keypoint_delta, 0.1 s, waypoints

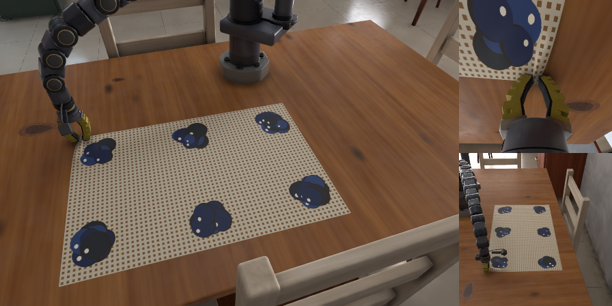R -395 559 579, -1 100 0, -96 -1 -27, 10. Camera 576, 0 74 68, 100 0 0

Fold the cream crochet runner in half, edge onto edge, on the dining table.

R503500501498500497506500499
